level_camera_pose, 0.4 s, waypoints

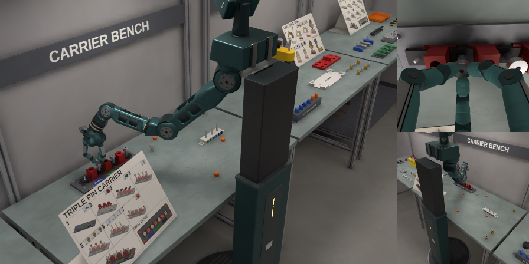R -454 1085 1560, 0 100 -1, 95 0 32, 12, tips 0 -16 152, 13 8 152, -11 6 151. Base. Camera 1174, -1 52 85, 100 1 0
R387771640500600499595500532012t500500500i500500500m500500500 B500500500

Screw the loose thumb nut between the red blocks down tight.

R386771640500600500582500557018t500500501m493504504
